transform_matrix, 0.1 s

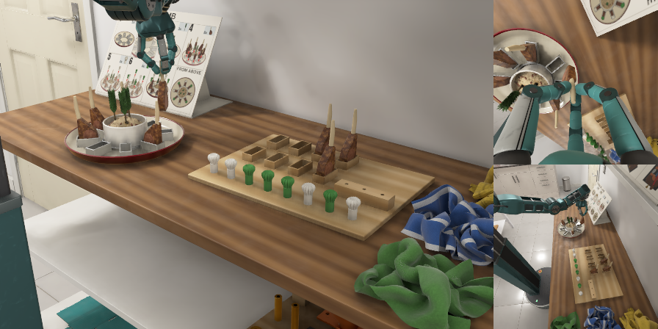R 571 322 1034, 12 -5 -99, 51 -85 10, 3, tips 0 -17 151, 6 4 151, -5 3 150. Base. Camera -402 -833 1415, 68 61 -40, 66 -75 -1
matrix: 0.849 0.514 0.120 0.571 0.522 -0.852 -0.045 0.322 0.079 0.101 -0.992 1.034; gripper: 0.003; thumb: 0.000 -0.017 0.151; index: 0.006 0.004 0.151; middle: -0.005 0.003 0.150
base: 0.000 0.000 0.000

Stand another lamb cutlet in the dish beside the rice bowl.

matrix: 0.974 0.225 0.021 0.562 0.225 -0.974 -0.020 0.335 0.016 0.024 -1.000 1.034; gripper: 0.000; thumb: 0.000 -0.007 0.147; index: -0.008 -0.004 0.141; middle: 0.008 -0.005 0.142
